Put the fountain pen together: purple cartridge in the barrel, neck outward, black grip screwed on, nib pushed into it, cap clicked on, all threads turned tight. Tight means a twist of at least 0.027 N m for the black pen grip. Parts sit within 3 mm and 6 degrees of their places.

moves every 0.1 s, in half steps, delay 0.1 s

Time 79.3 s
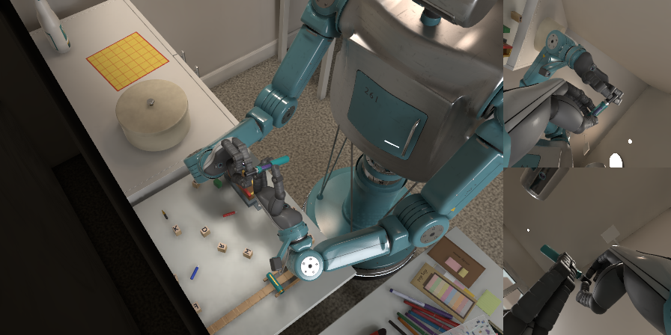C558 R497677356552476418501404529001t518534606i519557607m506543572e513723440 L507683365504407537561473426008t517464624i525441625m507441625e590721353

R500498500522506515500m500500497 L504498495478494485500
R502498501536510523500t500505498m500500497 L505496493464490477500
R502496501546514530500i501495498m500500497 L507494492454486470500
R502496501551516534500m500500497e428474572 L507492492449484466500
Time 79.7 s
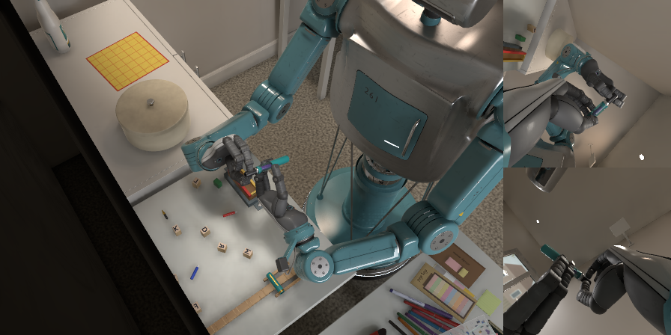C558 R497678356549499413514401509000t518535606i519556608m506543569e507722449 L508683365491417554560452436008t517464624i525441625m507441625e598720343

R503496499552516536500 L507490492448484464500
R503498499552514536500i501494497m500500497 L507490494448484464500
R503496499553514534500 L507490494447484466500e531424418
R503496499553516534500 L506488496447486466500
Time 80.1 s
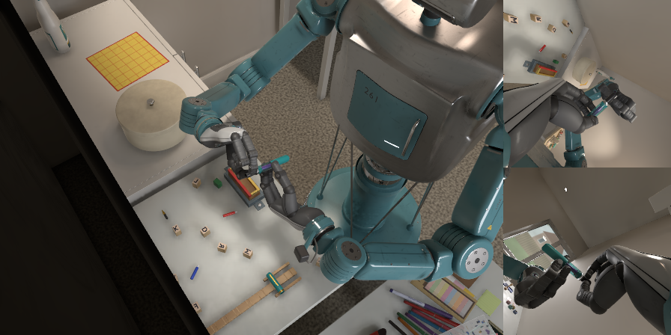C558 R497679356534543416538412470000t518535606i519556608m506543565e489710461 L508683364466448578549419468008t517464624i525441625m508441625e607709326

R503496499551516534500m500501498 L505488498448486464500
R503498499551516534500 L504486500448484464500
R503498499553516534500 L504488502448484464500
R501498498553516534500 L502486501447484466500
